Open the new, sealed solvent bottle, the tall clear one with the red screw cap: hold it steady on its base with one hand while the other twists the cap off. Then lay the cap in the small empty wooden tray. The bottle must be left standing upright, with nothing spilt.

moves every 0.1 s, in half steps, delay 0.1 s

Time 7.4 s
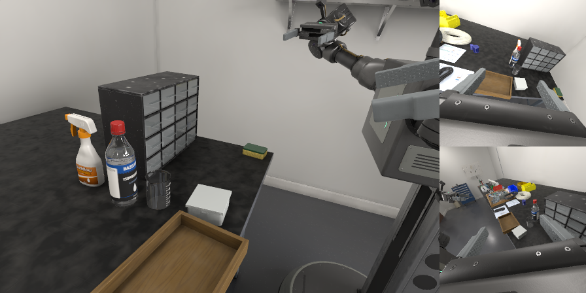C525 R566503456432525431429500571110e624508561 L546515314422538549549489586110e640535264

hold
L495502504
L486506510
L471510521499498498500
L457516531497498497500
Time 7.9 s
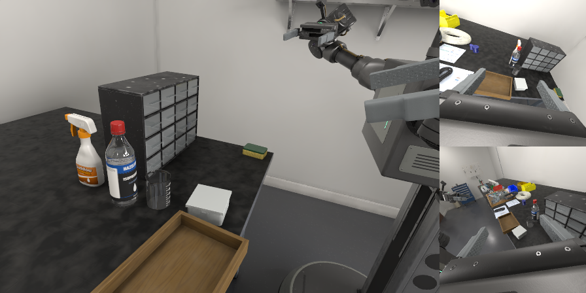C525 R566503456432525431429500571110e624508561 L544515315422538549549489586110e638535264

L439524547496498495500
L421532559496496493500
L411536566496496493500
L409536566496496493500
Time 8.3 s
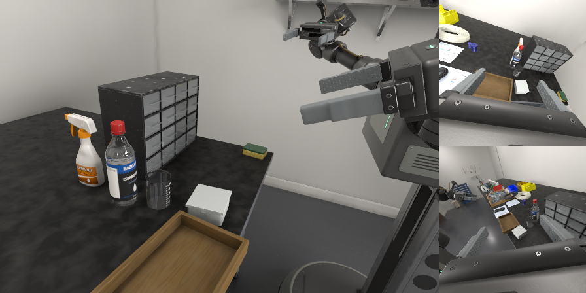C525 R566503456432525432429500571110e624508561 L530521325423543547547489588110e625530262

L408536569496494495500e355486516
L404536570494494493500
L401538573494494493500
L401538573494494493500
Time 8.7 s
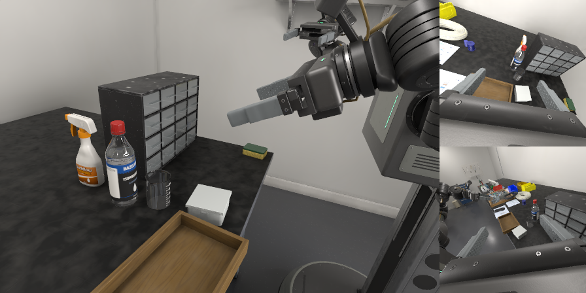C525 R566503456431525432429500571110e624508561 L511528339423548543543490590110e596526265

L405538574494494493500e347520576
L411536574493494492460e369504580
L414534575493492490460e390486578
L415534579491492490460e405470580
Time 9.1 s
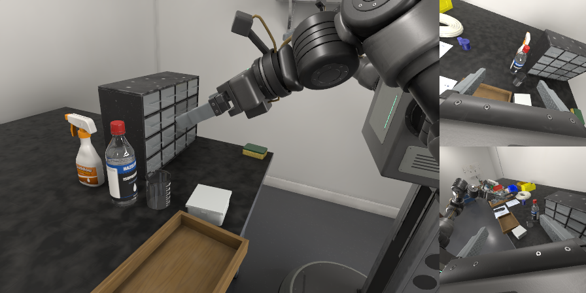C525 R566503456432525432429500571110e624508561 L492536354425554538540491591107e565529279

L412536582491492490465e415458586
L410538583490490488500e422454590
L413536580490490488500e435444590
L418534576491492490500e444446592
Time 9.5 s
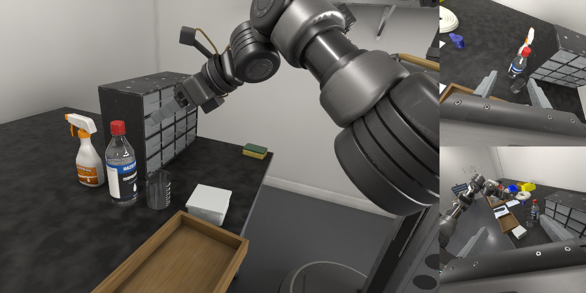C525 R566503456431525432429500571110e624508561 L474544371428563530534494594065e547522296

L420532574491492492500e448454599
L420532574491492490500
L426530568491492490500
L437524556494494493500
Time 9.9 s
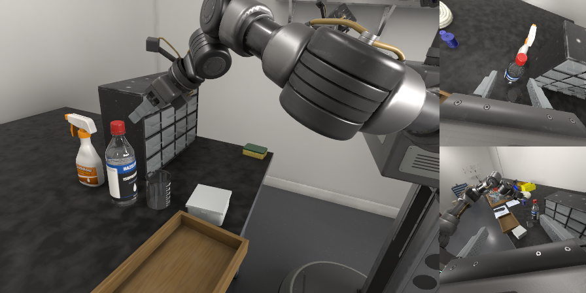C525 R566503456432525432429500571110e624508561 L458551387432570522528498596065e536513317

L455518538494496495500
L471510523497496497500
L485504513
L493500506
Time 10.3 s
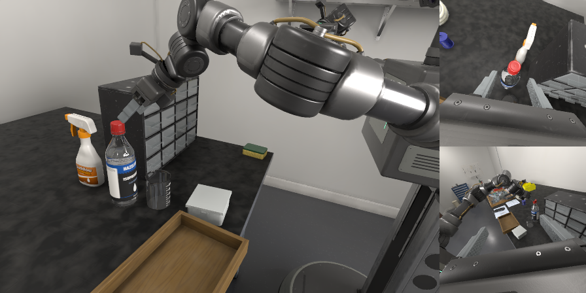C525 R566503456432525431429500571110e624508561 L449555395434573517525500597065e530513334

hold
hold
L499500498
L494506500
L487514504
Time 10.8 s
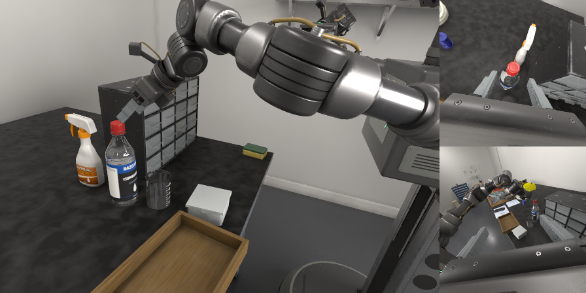C525 R566503456432525431429500571110e624508561 L449555395433573517525500597065e529513334

L475526507
L466536512
L462540511
L464538511
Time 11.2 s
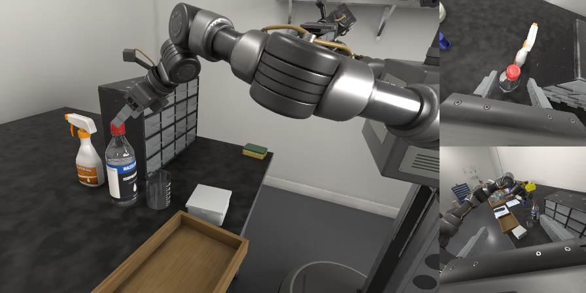C525 R566503456432525432429500571110e624508561 L443560397434573518525500597065e528516339

L471530508
L481518506
L490510503
hold
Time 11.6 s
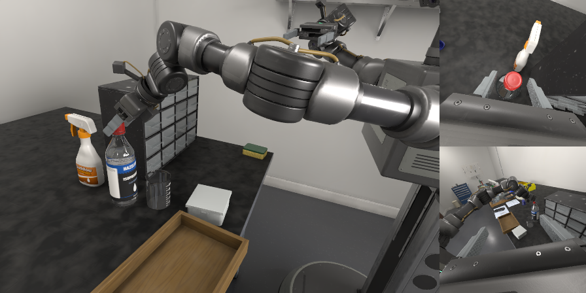C525 R566503456432525431429500571110e624508561 L438566398434573517525500597065e527519342

hold
L502498499500500500460
L502498499500500500460
L500498500500500500460
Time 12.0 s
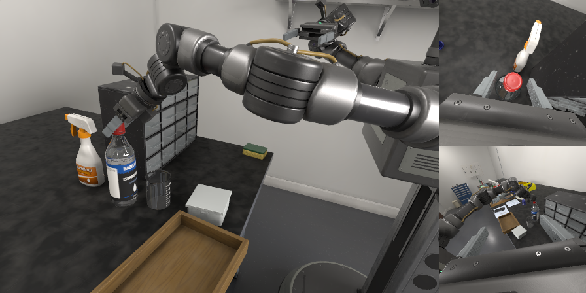C525 R566503456432525431429500571110e624508561 L438566398434573517525500597056e526519342

L500500500500500500460
L500500500500500500460
hold
hold
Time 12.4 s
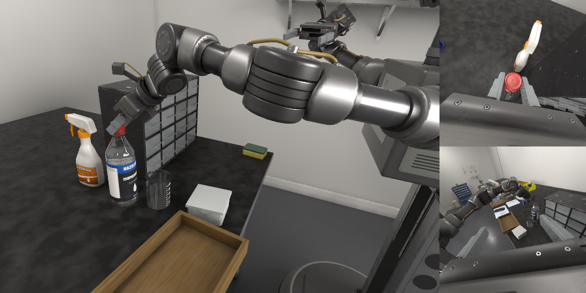C525 R566503456432525431429500571110e624508561 L438566398433573517525500597033e527519342

hold
L500492500
L501480502
L501456502
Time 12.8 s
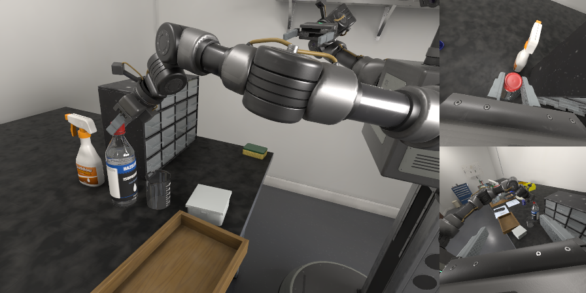C525 R566504456432525431429500571110e624508561 L438566398434573517525500597033e526519342

L505428503
L509402502
R502502499 L512386505
R491516497500502500500 L517390509501502502500
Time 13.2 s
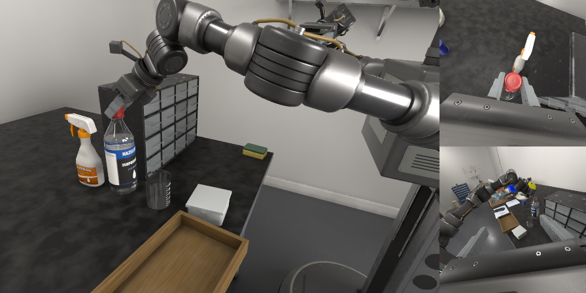C525 R565503456432525431429500571110e624508561 L438552399434573517525500597033e527512345

R477534494500504500500 L527412515
R459558487500506500500 L546434528500506500500
R443578483500508500500 L566454539500508500500e514462490
R432594480500508500500 L586474552500510500500e518458482
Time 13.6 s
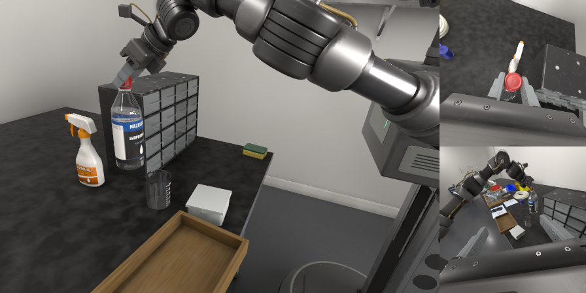C525 R559512454430525434431500573110e619512559 L445536403434573519528500596033e530502348

R430598481500510500500 L596490557501510502500e522454481
R430602481500510500500 L601500560500510500500e519460488
R432598482500510500500 L596506555500510500500e517464495
R434600482500510500500 L588522551499510498500e511476501
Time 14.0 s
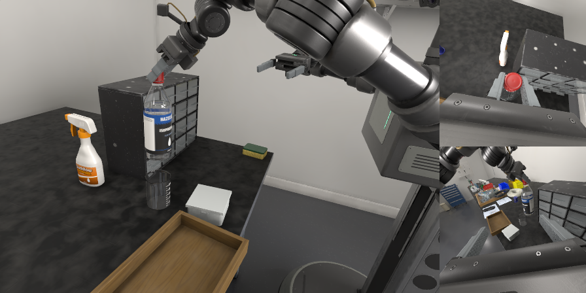C525 R544532450426525438436500577110e607528554 L464535414435572524534500594033e534494344

R434604480500510500500 L581542547500508500500e504492505
R434608480500510500500 L573562543500508500500
R436610481500510500500 L568576538500508500500
R439606483499508502500 L560580534500506500500
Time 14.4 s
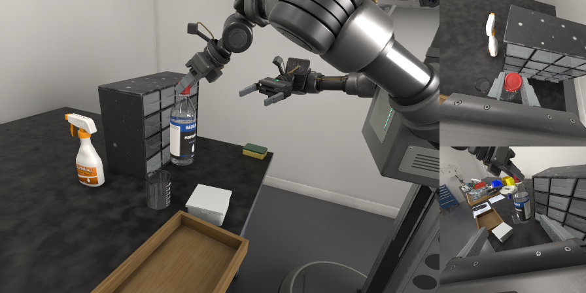C525 R531554446422526443441500581110e600552546 L479545424437572527540500592033e535492345

R443602483499508502500e512610455 L553576530500506500500
R443602483501510502500 L545568526
R445600483501510502500 L537560518500504500500
R454584484 L522542510
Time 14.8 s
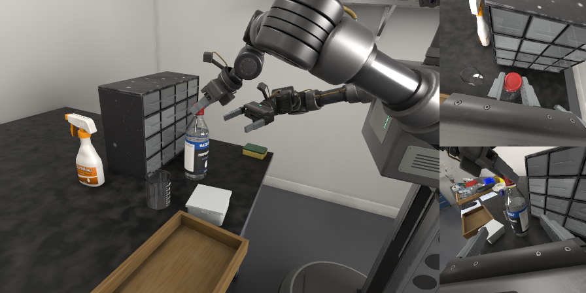C525 R517578442418526449447500585110e602579534 L490562430438572530543500590033e530500350

R463562488498504501500 L511528503
R477534494498504501500 L504510501
R491518497 L504506499
hold
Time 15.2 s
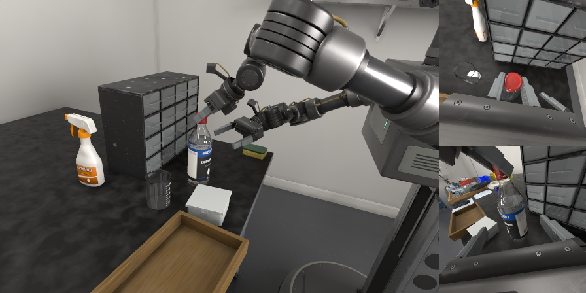C525 R511587441417525450449500586110e603586529 L491566430438572530544500590033e530503351

hold
hold
hold
hold
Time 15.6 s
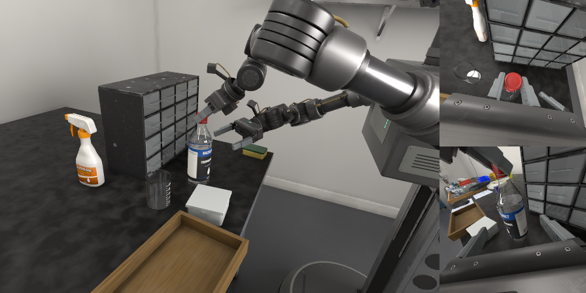C525 R511587441417525450449500586110e603586529 L491566430438572530544500590033e530503351

hold
hold
R500498500
hold
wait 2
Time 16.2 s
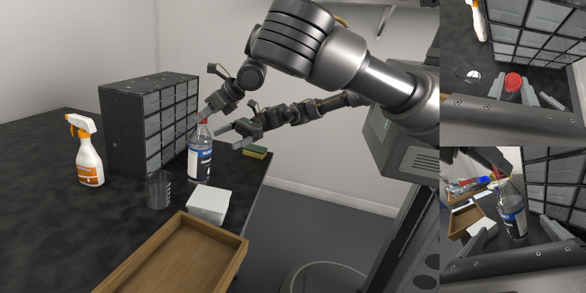C525 R511587441417525450449500586110e603586529 L491566430438572530544500590033e530503351

L500496500500500500500
hold
hold
L502496499
hold
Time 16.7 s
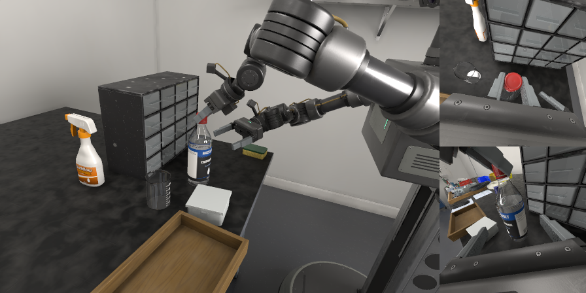C525 R511587441417525450449500586110e603586529 L491566430438572530544500590033e530503351

hold
hold
hold
hold
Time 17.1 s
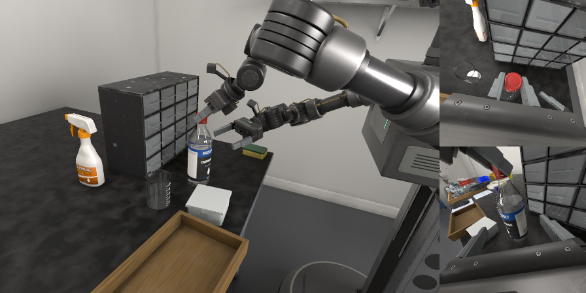C525 R511587441417525450449500586110e603586529 L491566430438572530544500590033e530503351

R493504496 L502496499500500500523
R482512489 L502500499
R464524477 L500502500499502498500
R449534469 L502506499494504495500
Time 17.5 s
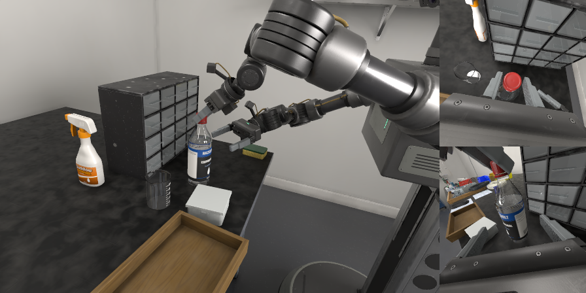C525 R508589438417525450449500586110e601586526 L491566430438573530544500590056e530503350

R439538464 L500504500486510489500
R440536466 L502502499477518484500
R442528467 L504498501466528477500e512464528
R447520468 L506496500460536470500e520448546
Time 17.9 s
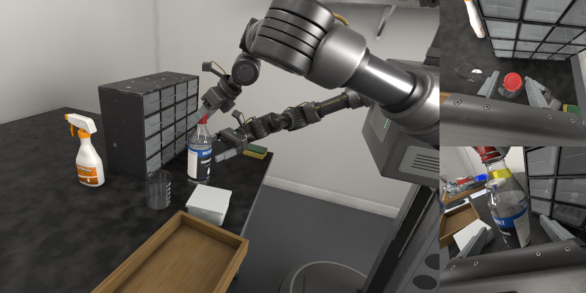C525 R497596432417525450449500586110e597587517 L491567430447581526552506585056e530502352

R455514474 L506494498458544464500e524444562
R465512479500502500460 L505494496460550462500
R478506488500502500460 L506492498463558467500
R490502495500500500460 L506496500467568474500
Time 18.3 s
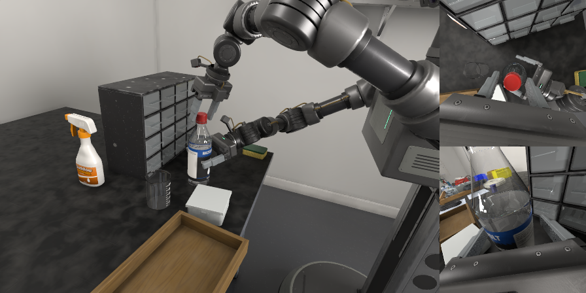C525 R488599427417525451449500586110e591586506 L492566430478597512582512556056e535492367

L504498501474580483500
R502498499500500500469 L504500499480590487500e519484559
L501502498484596488500
L501502498486594487500
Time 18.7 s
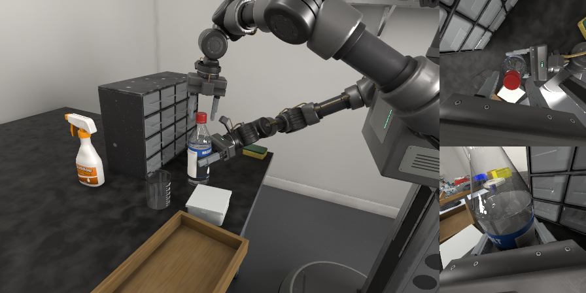C525 R487599427417525451449500586069e590586506 L493565430492600504600507506056e538490377

R500500500500500500495 L502502499491572490500
L502500499494546493500
L501500498497522497500
hold
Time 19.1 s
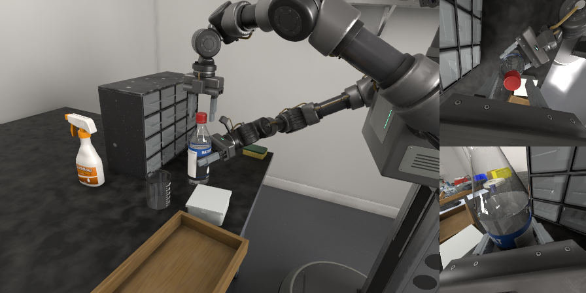C525 R487599427417525451449500586067e590586506 L493566430500600500592500461056e541488387

hold
hold
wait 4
R500502500 L500500500500500500460
L500498500500500500460
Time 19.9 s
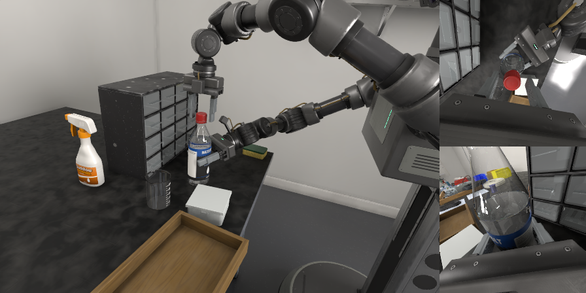C525 R487599427417525451449500586067e590586506 L493566430500600500592500461056e541488387

L500498500500500500460
L498500501500500500460
L500502500500500500466
hold
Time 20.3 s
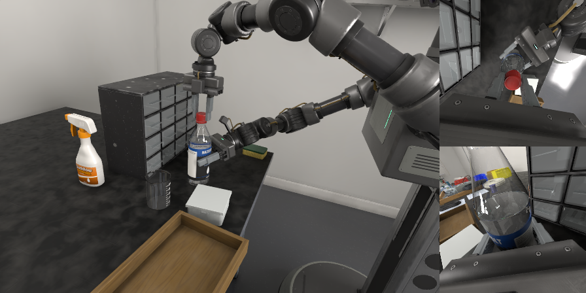C525 R487599426417525451449500586067e590586506 L493566430500600500592500461033e541488387

L500500500500490500500
L500500500500472500500
L500500500500446500500
L500500500500420500500
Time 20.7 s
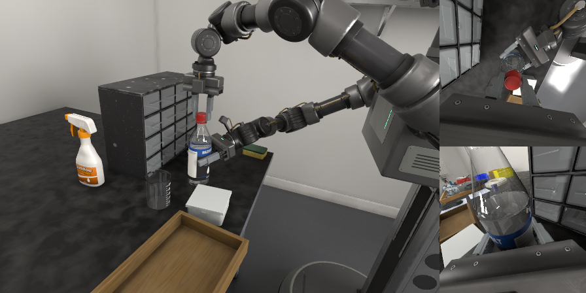C525 R488599426418525449447500585067e590586507 L493565430500600500596500471033e541489387

L500500500500400500500e493514498
L500500500500388500500e497506497
L500500500500386500500e499502498
L500500500500386500500e500498500
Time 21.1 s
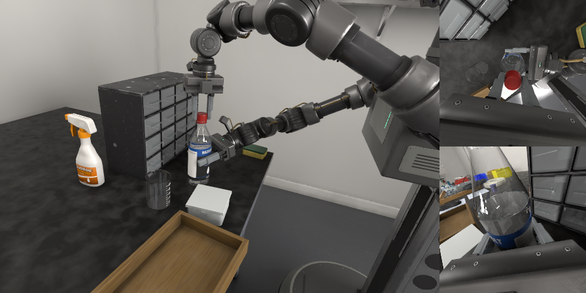C525 R488599426417525451449500586067e590586506 L493565429500600500588500548033e540491387

L500500500500386500500e500500500
L500500500500388500500e501500502
L500500500500388500500e501500502
L500500500500386500500e501498502
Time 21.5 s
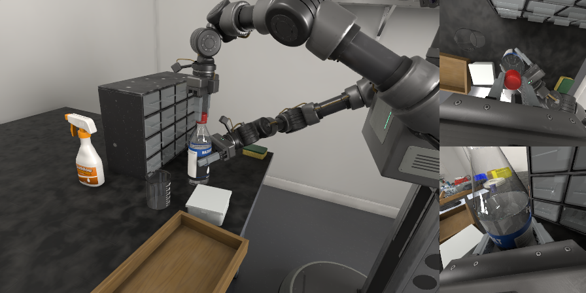C525 R488599426417525451449500586067e590586506 L493565429500600500537500593033e540491387

L500500500500384500500e501498502
L500500500500386500500e499500502
L500500500500386500500e499500502
L502500499500386500500e499498502
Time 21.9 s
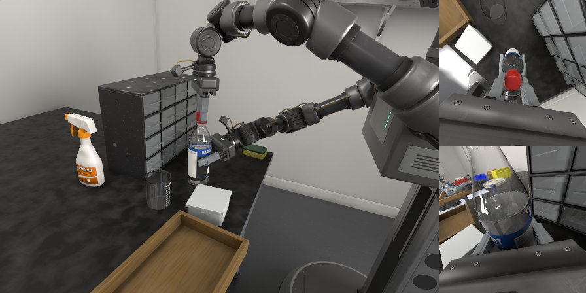C525 R488599426417525451449500586067e590586506 L493565430500600500459500591033e540491387

L502500499500386500500e499500502
L500500500499384498500e501500504
L500500500499386498500e503500503
L500500500500388500500e502498501
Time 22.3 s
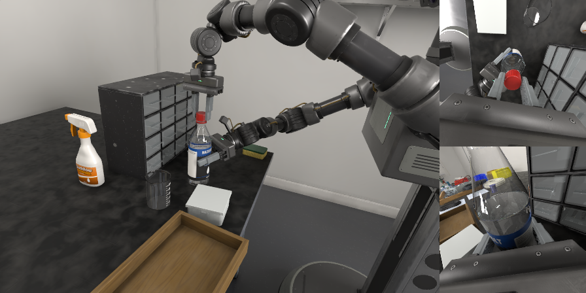C525 R487599426417525451449500586067e590586506 L493565429500600500406500533033e540491387

L502500499500386500500e498502501
L500500500499386498500e501502502
L500500500499384498500e502500501
L500498500500386500500e501500502
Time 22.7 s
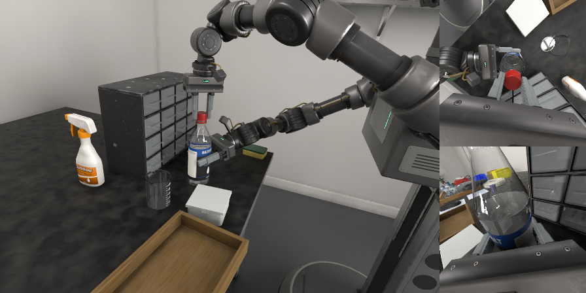C525 R487599426417525451449500586067e590586506 L493565429500600500410500456033e540491387

L500498500500386500500e500500500
L500496500500386500500e502498499
L500494500500394500500
L500494500500412500500
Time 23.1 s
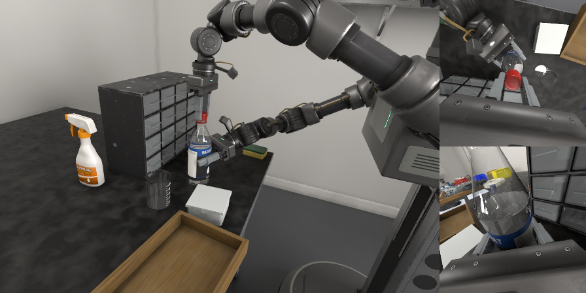C525 R487599426417525451449500586067e590586506 L493565429500600500469499405033e540491387

L500496500500440500500
L500500500500470500500
hold
hold
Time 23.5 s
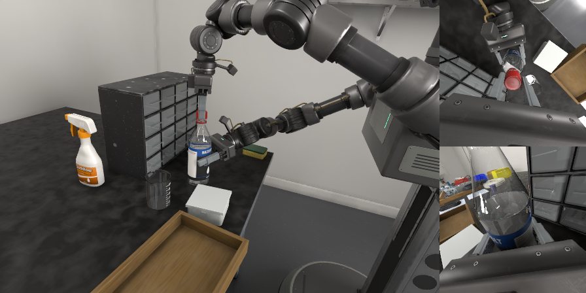C525 R487599426417525451449500586067e590586506 L493564429500600500504500400033e539493388

hold
L500492500
R500502500500500500540 L499484498e509484502
R500502500500500500540 L500474494500504500500e515474500
R500502500500500500540 L500470485500510500500e516468491
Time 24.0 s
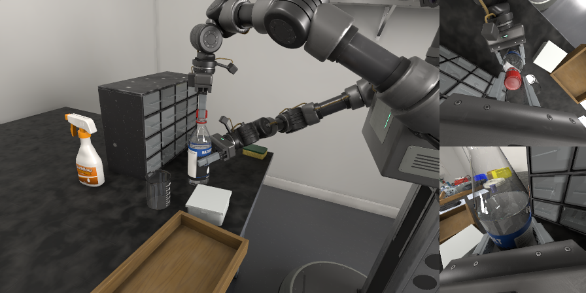C525 R487599426417525451449500586067e590586506 L493562429500600500504500400033e540491388

R500498500500500500533 L502472464500528500500e508464462
L504480436500544500500e501462431
R505496503 L504494409502562499500e494464402
R514496506 L506508392501574498500e493474385
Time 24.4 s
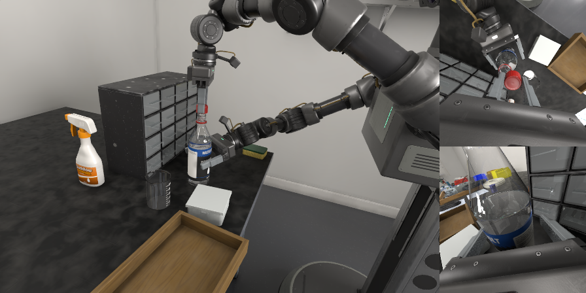C525 R487599427417525451449500586110e590586506 L493557423500600500486500401033e542484381

R533490520 L506516379499586498500
R553484530 L507518375498590501500
R570476546 L508518379500588500500e502500385
R582470557 L507522383500588500500e503510391
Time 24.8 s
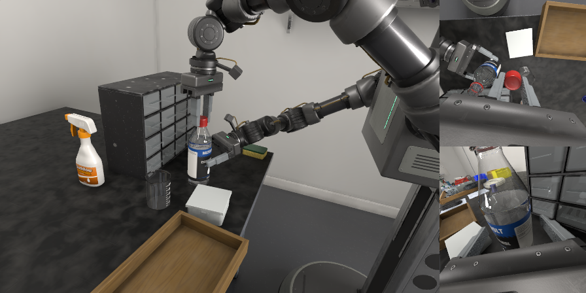C525 R493598430417525451449500586110e594587513 L494560399500600500435500424033e541479357

R579462569 L506538392500588500500e500524402
R574454580 L505556396498594501500e498534409
R566448589 L506578413498596501500e490552417
R560444597 L505596424500596500500e484568425
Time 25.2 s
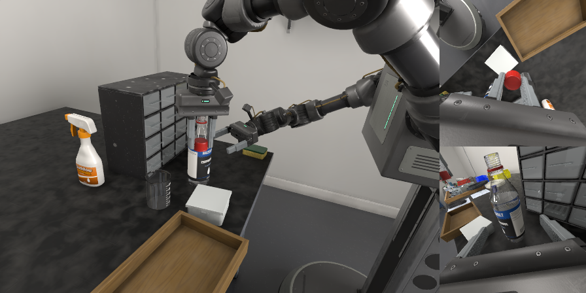C525 R510590444416525451449500586110e604586530 L495567376500600500402500478033e541484336

R552448593 L503604432500594500500e483580430
R545452583 L502604437500592500500e486580439
R535464563 L503604439501590502500e492578444
R524472545 L503606441501588502500e495582447
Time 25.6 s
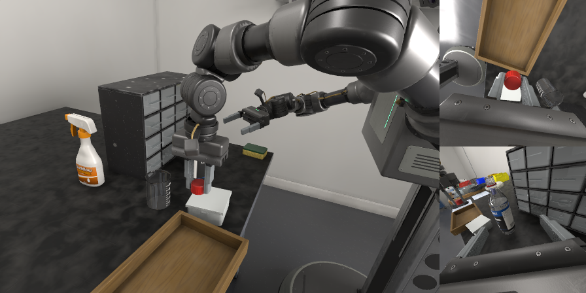C525 R521580462416525451449500586110e616578547 L496587362501600500409500543033e538499321

R514486525 L504602449500574500500e496580457
L501594462500554500500e494574473
L500580479501532502500e494562485
L499568490501516502500e494552493
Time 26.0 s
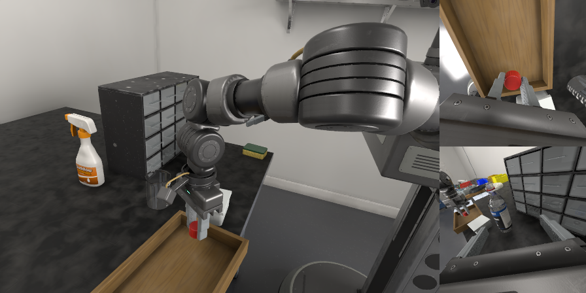C525 R524576468417525451449500586110e620573552 L497608351501600500442500582033e537514313

L501550496e495540497
L500532500
L501518502
L501510502
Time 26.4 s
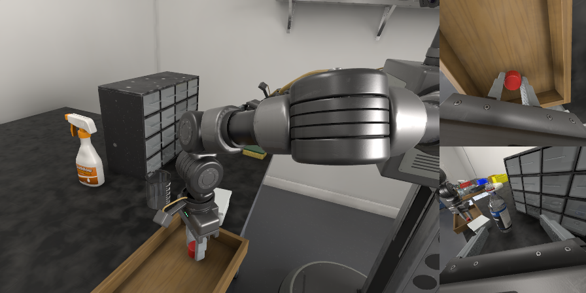C525 R524576468417525451449500586110e620573552 L497619350500600500448500586033e536523312

L500504500
hold
hold
L500500500
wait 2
